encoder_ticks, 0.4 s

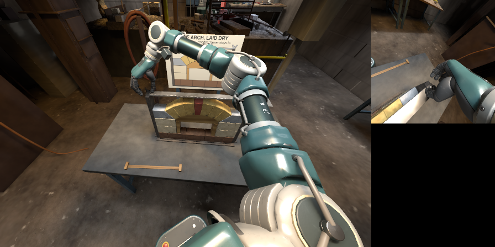R joints 97 36 -86 64 123 -79 -57, 628 -115 362, 0 0 -100, 8 100 0, 34, tips 17 23 124, 21 72 126, 4 72 125, -13 72 122, -27 75 110. Torso joints 684. Base. Camera 123 -41 683, 58 -32 -75, -48 -88 0
3157,2459,1068,2777,3445,1144,1395,34,17,23,124,21,72,126,4,72,125,-13,72,122,-27,75,110,684,0,0,2048

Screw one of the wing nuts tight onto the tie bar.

3156,2462,1070,2770,3445,1138,1387,36,15,22,124,21,72,125,4,71,125,-13,73,122,-28,74,109,683,0,0,2048
